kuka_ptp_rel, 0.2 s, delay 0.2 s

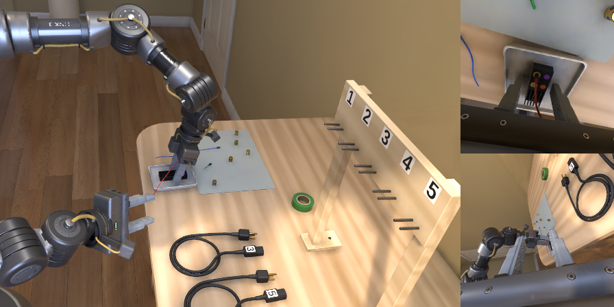R joints 73 5 -80 74 -23 3 -37, 618 201 193, 21 93 -31, 22 -35 -91, 38. L joints 97 50 -130 66 -67 30 -31, 498 519 19, -19 -17 -97, 67 -74 0, 44. Torso joints 704. Camera 999 -360 851, -29 75 -59, 89 44 12

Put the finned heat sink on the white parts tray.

R: PTP_REL {A1 -0.01, A2 0.04, A3 0.01, A4 0.08, A5 0.01, A6 -0.03, A7 0.01}
L: PTP_REL {A1 0.83, A2 0.05, A3 -0.14, A4 0.00, A5 -0.77, A6 0.26, A7 -0.34}
